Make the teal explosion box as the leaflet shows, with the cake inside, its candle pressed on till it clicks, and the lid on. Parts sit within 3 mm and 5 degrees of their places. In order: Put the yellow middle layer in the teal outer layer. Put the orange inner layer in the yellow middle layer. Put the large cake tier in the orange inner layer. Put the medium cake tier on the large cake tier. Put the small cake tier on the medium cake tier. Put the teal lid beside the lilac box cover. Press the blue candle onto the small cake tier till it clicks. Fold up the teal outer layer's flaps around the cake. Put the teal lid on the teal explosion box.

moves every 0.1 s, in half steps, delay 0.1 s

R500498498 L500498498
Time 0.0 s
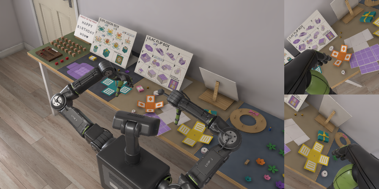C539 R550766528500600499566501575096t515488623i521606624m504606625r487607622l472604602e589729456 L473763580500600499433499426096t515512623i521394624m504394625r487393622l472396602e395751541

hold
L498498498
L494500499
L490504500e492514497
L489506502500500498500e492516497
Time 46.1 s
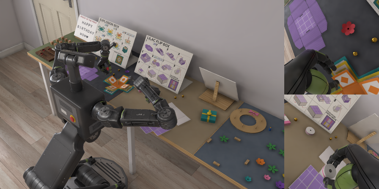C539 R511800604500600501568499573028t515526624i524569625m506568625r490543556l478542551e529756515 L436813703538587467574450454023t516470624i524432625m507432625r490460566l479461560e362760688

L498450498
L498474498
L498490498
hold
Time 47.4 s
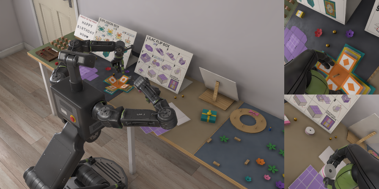C539 R512800603500600501568499573028t515525624i524569625m506568625r490543556l478542551e529755515 L468810688508594468534467412061t515491624i524415626m507415626r490460566l479461560e395753684

L602504450518554499500
L599504452518556499500
L599506452517556497500e575502462
L599508452517554497500e570500457
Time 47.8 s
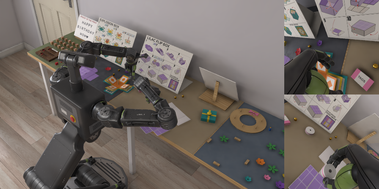C539 R512800603500600501568499573028t515525624i524569625m506568625r490543556l478542551e529756515 L490812677497598480494480402061t515491624i524415626m507415626r490460566l479461560e413754676

L597508451517554495500
L595510451517554493500
L593516454516554490500
L588516458512552490500
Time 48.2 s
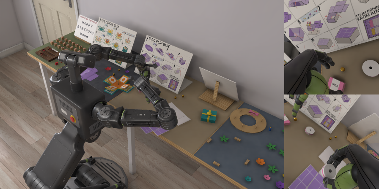C539 R512800603500600501568499573028t515525624i524569625m506568625r490543556l478542551e529756515 L512815667495600494453492412061t515491624i524415626m507415626r490460566l479461560e427757667

L571514465510542489500
L551510476508530491500
L524504490503516494500
hold
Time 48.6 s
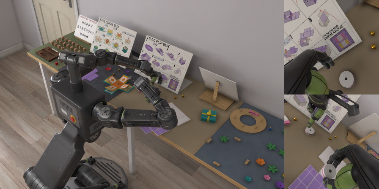C539 R512800603500600501568499573028t515525624i524569625m506568625r490543556l478542551e529755515 L524817661499600500434499425061t515491624i524415626m507415626r490460566l479461560e432760662

hold
hold
L498498500
hold
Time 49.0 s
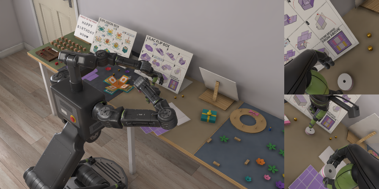C539 R512800603500600501568499573028t515525624i524569625m506568625r490543556l478542551e529755515 L524817661500600499433499425061t515491624i524415626m507415626r490460566l479461560e432761662

L498510500
L496530497e502532502
L496546497e501556504
Re500500500 L496554497502500498500e502564502
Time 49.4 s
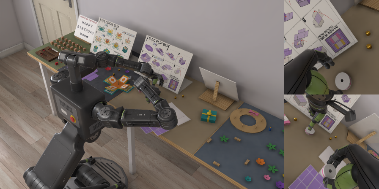C539 R512800603500600501568499573028t515525624i524569625m506568625r490543556l478542551e529755515 L524824661500600499433499426061t515491624i524415626m507415626r490460566l479461560e432767663

L496550499e502560498
L496538499e500542498
L498522500500500500500e501522496
hold
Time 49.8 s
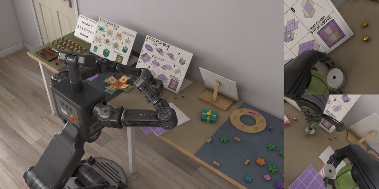C539 R512799603500600501568499573028t515525624i524569625m506568625r490543556l478542551e529756515 L524833661500600500433500426061t515491624i524415626m507415626r490460566l479461560e432776663

L498498500
hold
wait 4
L496496501
hold
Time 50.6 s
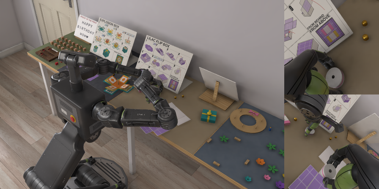C539 R512800603500600501568499573028t515525624i524569625m506568625r490543556l478542551e529755515 L524833661500600500433500426061t515491624i524415626m507415626r490460566l479461560e432776663

hold
hold
Lt500488500i500512500m500512500
hold
Lt500489500i500511500m500511500
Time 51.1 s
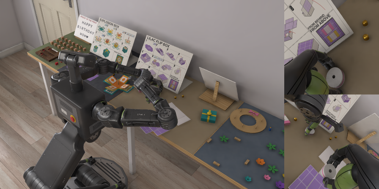C539 R512800603500600501568499573028t515525624i524569625m506568625r490543556l478542551e529755515 L524833661500600500433500426045t515483625i524424626m507424626r490460566l479461560e432776663

Lt500496499i500501499m500502499r500500499
Lt501492499i499503499m500502499r500500497l500499498
Lt501486497i499505499m500504498l501500497
Lt501487498i499506499r500500497l501500497
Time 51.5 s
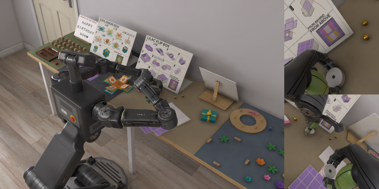C539 R512800603500600501568499573028t515525624i524569625m506568625r490543556l478542551e529755515 L524833661500600500433500426041t515481624i524424625m507426625r490460564l479461558e432776663

Rt500510498m500496499 Lt501486498i499509499m499507498r500500497l501499498
Lm499508498r500500497l501500498
Lr500500497l500500498
Lm500507499r500500497l500500498
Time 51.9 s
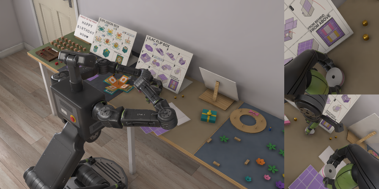C539 R512800603500600501568499573028t515525624i524569625m506568625r490543556l478542551e529755515 L524833661500600500433500426040t515481624i523425625m506427625r490460560l479461555e432776663

L498486500
L498462500m500506499r500499497l500499498
L492436501500502500500
L483416503500504500500
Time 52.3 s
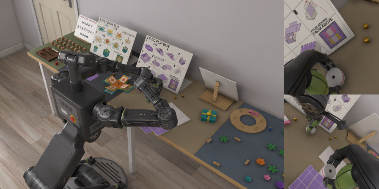C539 R512800603500600501568499573028t515525624i524569625m506568625r490543556l478542551e529755515 L523823661500600500432500426040t515481624i523425625m506427625r490459557l479459552e431773664

L462416512500510500500r500499499l500499498
L431430523500518500500e434464558
L409446534500524500500e412470569
L401458536500526500500t500485497r499499499e398484566
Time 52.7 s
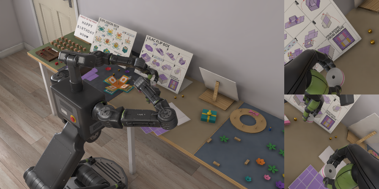C539 R512800603500600501568499573028t515525624i524569625m506568625r490543556l478542551e529756515 L511810666500600501424501435040t515481624i523425625m506427625r490459557l478459551e418765675

L399472536500528500500e393492557
L397486536500528500500
L397496536498528502500
L397498536498530502500
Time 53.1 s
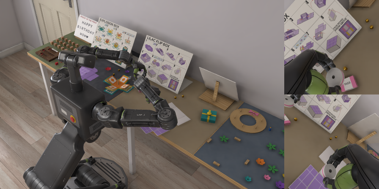C539 R512800603500600501568499573028t515525624i524569625m506568625r490543556l478542551e529756515 L489806674501600500412501452040t514481624i523425625m506427625r490458556l478459551e394765686

L395502537500530500500
L395506537500528500500e383510509
L399512536500528502500e387508500
L403520535500526502500
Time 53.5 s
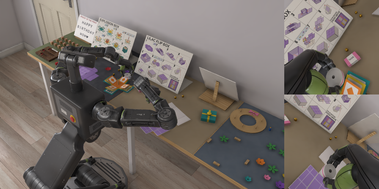C539 R512800603500600501568499573028t515525624i524569625m506568625r490543556l478542551e529756515 L464809683500600500403500475040t514481624i523425625m506427625r490458556l478459551e367768689

L416522531500522500500
L435516524500518500500
L459510514500512500500
hold
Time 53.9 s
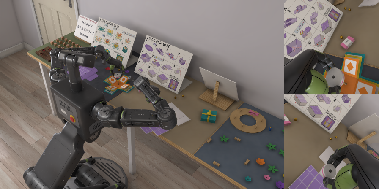C539 R511799604500600501568499573028t515525624i524569625m506568625r490543556l478542551e529756515 L452812688501600500401501485040t514481624i523425625m506427625r490458556l478459551e352771686

hold
hold
hold
hold
L500508502500500502500
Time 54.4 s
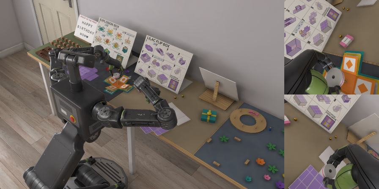C539 R512800604500600501568499573028t515525624i524569625m506568625r490543556l478542551e529756515 L452812688501600500401501486040t514481624i523425625m506427625r490458556l478459551e352771686

L504520503
L506524503
L505520505502502500500
L503516505
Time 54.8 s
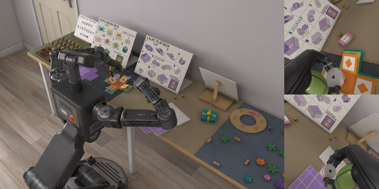C539 R512800604500600501568499573028t515525624i524569625m506568625r490543556l478542551e529756515 L453817688500600500401500486040t514481624i523425625m506427625r490458556l478459551e353773686

L503512505500500500500
L503510505
L502510502
L500508502
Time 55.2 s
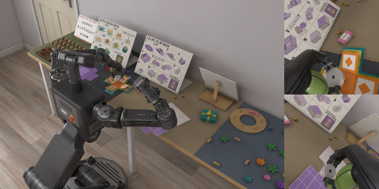C539 R512800604500600501568499573028t515525624i524569625m506568625r490543556l478542551e529756515 L454820690499600500401499487040t514481624i523425625m506427625r490458556l478459551e354774687

L500506500
hold
L498500498
Lt502486497r500499500
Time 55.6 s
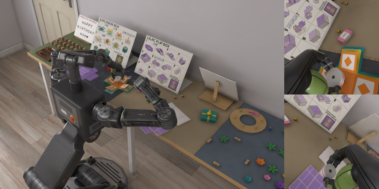C539 R512800604500600501568499573028t515525624i524569625m506568625r490543556l478542551e529756515 L454821690499600500401499486040t514481624i523425625m506427625r490458556l478459551e354774687

hold
L498500500
L498516500
L500532500
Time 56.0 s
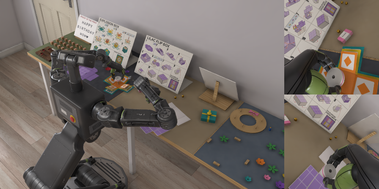C539 R512800604500600501568499573028t515525624i524569625m506568625r490543556l478542551e529756515 L454824690499600500401499486040t515481624i523425625m506427625r490457556l478459551e354775687

L498540498
L495538495e496504499
L486524488e490504496
L479508482e477500494
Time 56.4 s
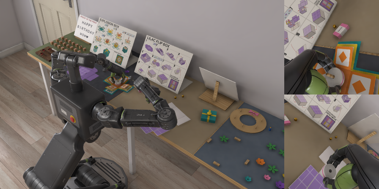C539 R512799604500600501568499573028t515525624i524569625m506568625r490543556l478542551e529756515 L452831688499600500401499486040t515481624i523425625m506427625r490457556l478459551e353777686

L475500480e479500492
L475502480e477502492
L479504480e483500493
L482508485e483498495
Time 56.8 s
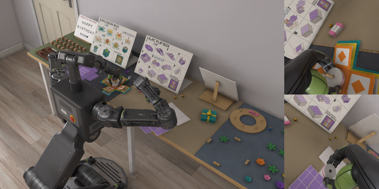C539 R512799604500600501568499573028t515525624i524569625m506568625r490543556l478542551e529755515 L447832685499600500401500486040t515481624i523425625m506427625r490457556l478459551e348777685

L491504490e492502497
L497500495e496500499
hold
hold
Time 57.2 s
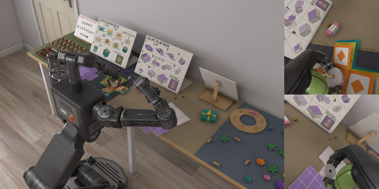C539 R511800603500600501568499573028t515525624i524569625m506568625r490543556l478542551e529756515 L446832684500600500401500487040t515481624i523425625m506427625r490457556l478459551e347776684

R483500517500494500500 Lt500489498i499506499m500505498
R465504539500486500500 Lt500496500i500502500m500502500
R448508558500480500500 Lt500501500i500499500m500499500
R438510571500478500500 Lt500503500i500497500m500497500
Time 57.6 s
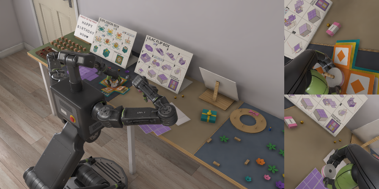C539 R503801613500600500559500580028t515525624i524569625m506568625r490543556l478542551e531754525 L446832684500600500401500487042t515482624i523424626m506426626r490457556l478459551e347776684

R433510576500476500500e502482596 Lt500505500i500495500m500495500
R433508576502474500500e492484596 L498496500t500511500i500489500m500488500r500501502l500501504
R431508576502474500500t501512497e488492595 L498474498t500508500i500492500m500490500r500502506l500501503
R431510576500474500500t501513496i500494499m500495498e484498595 L498450498i500496500r500501504l501502506
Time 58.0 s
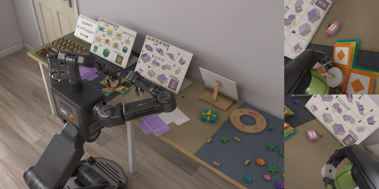C539 R488804631500600500543500590028t515526624i524569625m506568625r490543556l478542551e530751547 L446829684500600500401500486062t515491624i523414626m506415625r490459560l478460554e346776684

R431510576500474500500t501514496m500494498e478500594 L500432498m500499500l500500503
R433508576502474500500i499493499e474504587 L498422498r500502504l500500503
R433508576502474500500e468504584 L488412502l500500502
R433510574502474500500 L471412505
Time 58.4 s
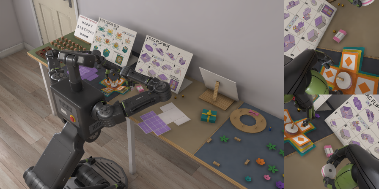C539 R473806648500600500524500597027t515527624i524569626m506568625r490543556l478542551e524751567 L444812685500600500401500486062t515492624i523415626m506415625r490461564l478460558e345771684

R433508576502474500500 L451418514r500500502l501500501
R433510576502474500500 L434428521l501500501
R433510576502474500500 L427432526r500499501
R435512574502474500500e446512568 L427434526r500499501
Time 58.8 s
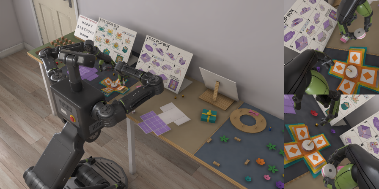C539 R457809665500600500504500600027t515527624i524569626m506568625r490543556l478542551e514755584 L430796690500600500401500486062t515492624i523415626m506415625r490460566l479460559e335767679

R437512573502474500500 L427432524l500501501
R442512568502476498500 L427432524
R452510555502482500500 L429434525
R467506539502486500500 L429434525
